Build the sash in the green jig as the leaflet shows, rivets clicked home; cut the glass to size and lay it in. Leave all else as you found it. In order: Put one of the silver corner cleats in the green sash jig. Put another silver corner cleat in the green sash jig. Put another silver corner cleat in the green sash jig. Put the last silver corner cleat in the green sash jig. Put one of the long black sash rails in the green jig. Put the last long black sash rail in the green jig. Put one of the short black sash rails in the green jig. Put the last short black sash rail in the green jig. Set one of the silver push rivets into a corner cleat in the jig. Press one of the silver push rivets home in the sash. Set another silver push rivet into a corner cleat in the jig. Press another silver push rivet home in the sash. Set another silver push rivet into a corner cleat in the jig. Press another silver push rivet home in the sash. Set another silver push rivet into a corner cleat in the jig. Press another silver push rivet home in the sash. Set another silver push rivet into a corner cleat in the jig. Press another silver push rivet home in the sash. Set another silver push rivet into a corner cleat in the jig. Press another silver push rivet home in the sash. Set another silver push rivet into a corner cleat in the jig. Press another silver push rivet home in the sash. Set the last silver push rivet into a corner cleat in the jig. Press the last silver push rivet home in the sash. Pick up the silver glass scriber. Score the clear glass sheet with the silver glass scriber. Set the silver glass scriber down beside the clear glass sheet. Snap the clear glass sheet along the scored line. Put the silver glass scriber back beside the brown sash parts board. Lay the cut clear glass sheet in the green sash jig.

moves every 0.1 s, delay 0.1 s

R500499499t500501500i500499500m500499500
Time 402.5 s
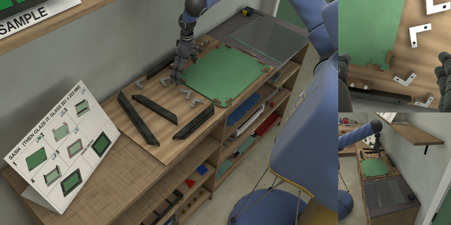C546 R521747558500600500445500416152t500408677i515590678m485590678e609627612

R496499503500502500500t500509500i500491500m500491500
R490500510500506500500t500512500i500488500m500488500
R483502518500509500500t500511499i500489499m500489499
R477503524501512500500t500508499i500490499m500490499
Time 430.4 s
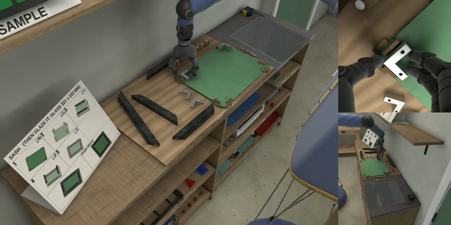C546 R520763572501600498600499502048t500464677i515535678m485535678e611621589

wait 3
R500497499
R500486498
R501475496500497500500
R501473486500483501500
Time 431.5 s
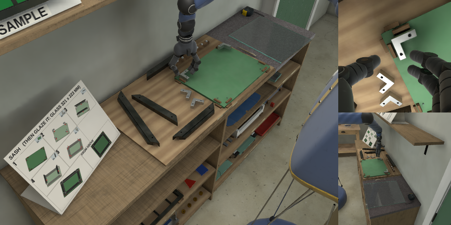C546 R520752561500600499588500548051t500463677i515537678m485536678e608610586

R502499466500459500500e491507497
R502499469500462500500e490505496
R502501474500468500500
R501505482500479500500
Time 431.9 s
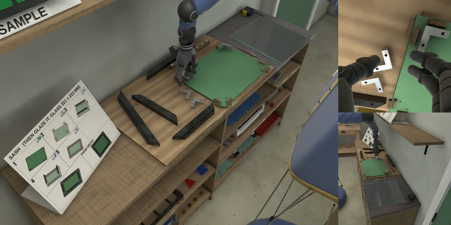C546 R520753547500600500545500590051t500463677i515537678m485536678e604610584

R501510490500490500500
R501508496
hold
hold
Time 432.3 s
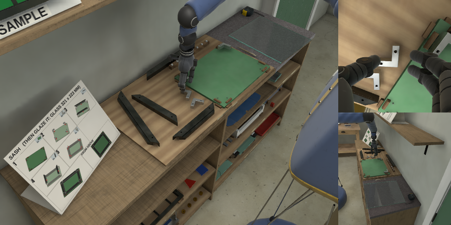C546 R521756544501600500531500595051t500463677i515537678m485536678e602611584

hold
R500498498t500504500i500496500m500496500
Rt500512500i500488500m500488500
Rt500512500i500488500
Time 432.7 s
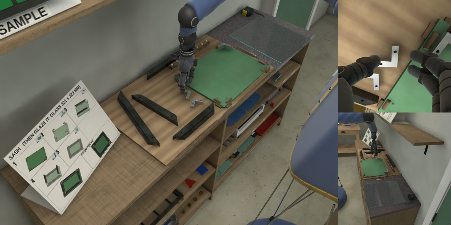C546 R521756544500600500531500595050t500463677i515536678m485535678e602611584

Rt500503499i500498499m500498499
Rt500513496i500490497m500490497
Rt500503500i500498500m500498500
Rt500513496i500490498m500490498
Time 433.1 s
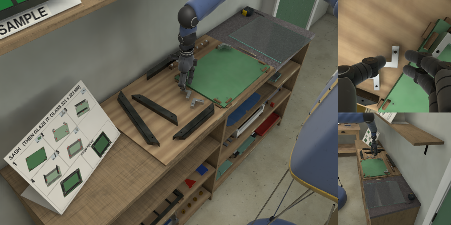C546 R521756544500600500531500595023t500478675i515524677m485523676e602612584

Rt500496502i500501502m500501502
Rt500504500i500497500m500497500
Rt500493503i500503502m500503502
hold
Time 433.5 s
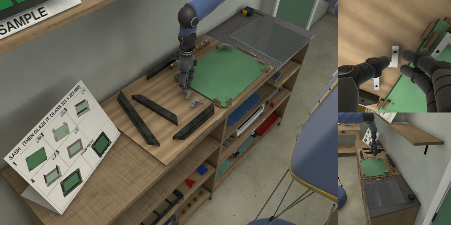C546 R521756544500600500532500595018t500480675i515521678m485521677e602612584

Rt500495501
Ri500501500
R500500499
R500506499
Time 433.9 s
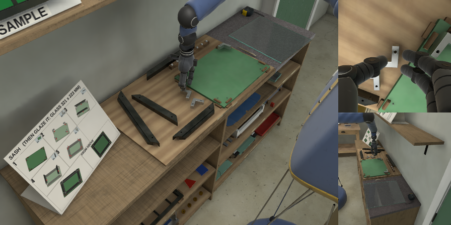C546 R521756544500600500532500595024t500476677i515523678m485522678e602612584

R501512499
R501515499500499501500
R501514499
R500510499
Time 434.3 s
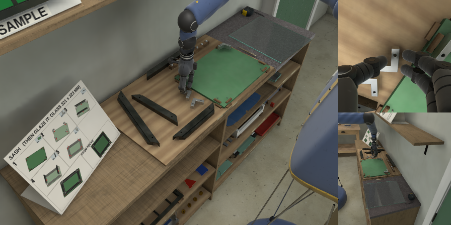C546 R521763544500600500531500595025t500476677i515523678m485522678e601616584

R500506498
hold
hold
hold
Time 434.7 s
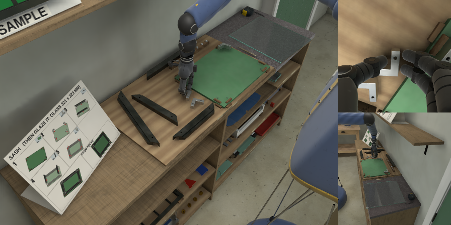C546 R521765544500600500531500595025t500476677i515523678m485522678e601617584

Rt500505500i500495500m500495500
hold
R500499499t500505500i500495500m500494500
Rt500505500i500495500m500494500
Rt500505500i500495500m500499500
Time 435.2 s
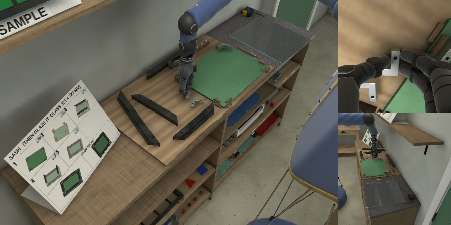C546 R521765544500600500531500595016t500480676i515518678m485518678e601617584

Rt500501499i500499499m500498499
Rt500506497i500495497m500494497
Rt500511495i500491496m500489496
Rt500515494i500488496m500487495
Ri500489496
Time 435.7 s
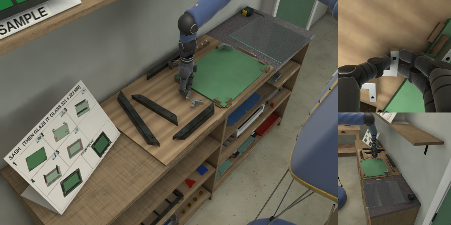C546 R521765544500600500531500595011t500482676i515516678m485516678e601617584

hold
hold
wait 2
R501492499
R501481499
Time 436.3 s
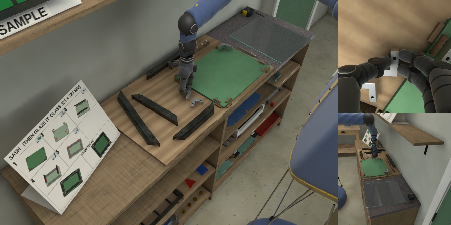C546 R521764544500600500531500595010t500483676i515516678m485515678e601617584

R506474497500508500500e508485502
R514473494500520499500t500505498i500494498m500494498e515489506
R521479492500530499500t500505499m500495499e521498510
R524490492500534500500t500495505i500503504m500503504e519505509
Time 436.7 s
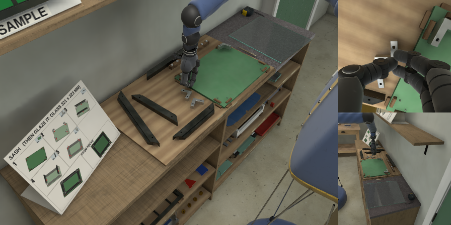C546 R526754542500600500555501583000t500494672i515507674m485506675e608612586

R516497494500522500500t500496505i500503504m500502504e512506506
Rt500498503i500500502m500500502
Rt500501500i500499500
Rt500506497i500495498m500495498
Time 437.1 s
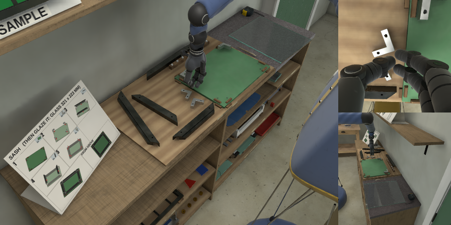C546 R530753541499600500570501571000t500491676i515508678m485508678e611613588

R496498499500494500500t500502498i500499499m500499498
R490499501500487500500t500492500i500507500m500508500
R484500502501481500500t500484501i500515501m500515501
R481500502501479500500t500485501i500515501m500515501
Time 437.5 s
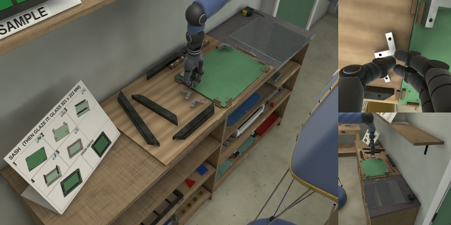C546 R526754542500600500557500582006t500485676i515513677m485513678e607612586

R486503501500484499500t500490501
R493507500500491500500i500504500
R498506499500496500500
R500501499
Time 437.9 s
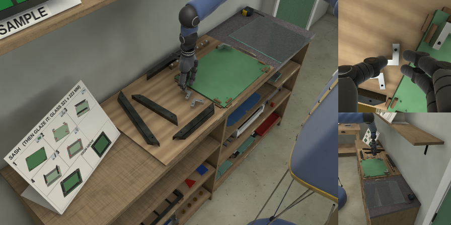C546 R522756543501600500542500591025t500476676i515523678m485523678e603613584

hold
hold
R499506499501499501500
R499514500501497501500
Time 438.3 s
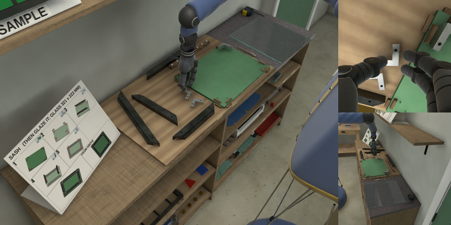C546 R521756543500600500542500591025t500475677i515523678m485523678e603613584

R499517500
R499515500e500517502
R500511499e504520504
R501506499e505517504
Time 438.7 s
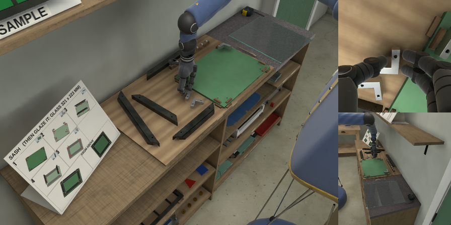C546 R521764543500600500540500592025t500475677i515523678m485523678e602620585

R501502499e501510501
hold
R500499498500499500500
hold
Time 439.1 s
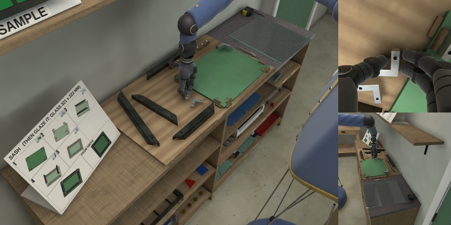C546 R521765543500600500540500592025t500475677i515523678m485523678e602622585

hold
hold
hold
R501499499
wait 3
Rt500505500i500496500m500495500
hold
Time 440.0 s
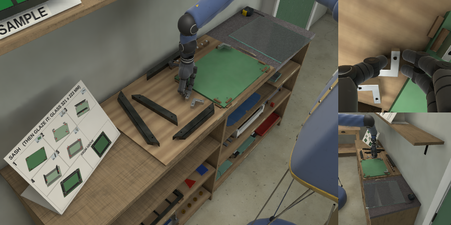C546 R521766544500600500539500592025t500475677i515523678m485523678e603622585

Rt500505500i500496500
Rt500505500i500496500m500495500
Rt500505500i500496500m500495500
R500498499t500502500i500495500m500501500
